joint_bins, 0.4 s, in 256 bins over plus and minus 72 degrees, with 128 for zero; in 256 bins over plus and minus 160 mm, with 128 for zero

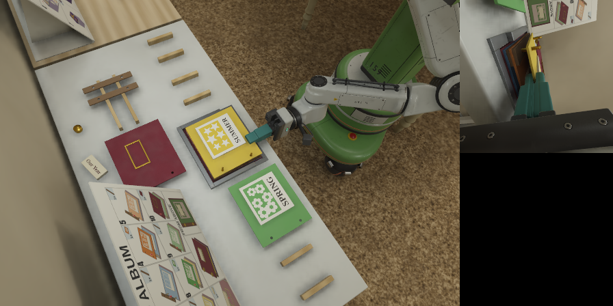R joints -97 62 132 126 55 -45 -13, 780 128 31, 100 0 -6, 6 0 100, 2. Torso joints 395. Base. Camera 1069 420 773, -26 -34 -90, -87 50 6

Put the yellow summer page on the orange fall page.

128 128 128 128 127 128 128 46 128 128 128 128
